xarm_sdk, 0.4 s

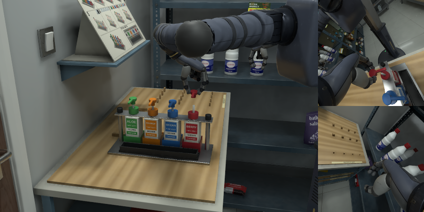R 536 -89 202, 0 0 -100, 94 34 0, 38, tips 15 20 124, 24 73 125, 6 73 125, -10 40 66, -22 39 60. L 187 401 236, 1 0 -100, 31 95 0, 19, tips 15 -30 124, 23 -64 125, 6 -63 125, -10 -43 56, -22 -42 51. Base. Camera -867 866 610, 89 -28 -35, -31 -95 -1
right.set_servo_cartesian([536.1, -89.2, 201.6, 179.9, -0.2, 109.8])
right.set_gripper_position(335)
right.move_thumb(14.6, 20.2, 124.4)
right.move_index(23.8, 72.9, 125.1)
right.move_middle(5.9, 73.1, 124.8)
right.move_ring(-10.1, 40.1, 66.0)
right.move_little(-21.6, 39.0, 59.7)
left.set_servo_cartesian([186.6, 401.5, 236.1, 180.0, 0.8, 161.7])
left.set_gripper_position(167)
left.move_thumb(15.2, -29.9, 123.8)
left.move_index(23.2, -64.2, 125.1)
left.move_middle(5.8, -63.4, 124.6)
left.move_ring(-10.2, -42.9, 55.7)
left.move_little(-22.0, -41.8, 50.9)
base.move(0.0, 0.0, 0.0)

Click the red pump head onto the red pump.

right.set_servo_cartesian([536.7, -89.1, 201.4, 179.9, -0.2, 109.8])
right.move_thumb(14.8, 19.9, 124.4)
right.move_index(23.8, 73.1, 125.2)
right.move_ring(-10.1, 40.2, 65.7)
right.move_little(-21.2, 39.3, 58.8)
left.set_servo_cartesian([174.1, 408.4, 234.0, 179.9, 0.1, 160.0])
left.set_gripper_position(36)
left.move_thumb(18.3, -57.9, 112.7)
left.move_index(21.2, -49.5, 120.3)
left.move_middle(5.5, -50.7, 118.8)
left.move_ring(-10.3, -43.2, 55.4)
left.move_little(-21.6, -41.9, 51.0)
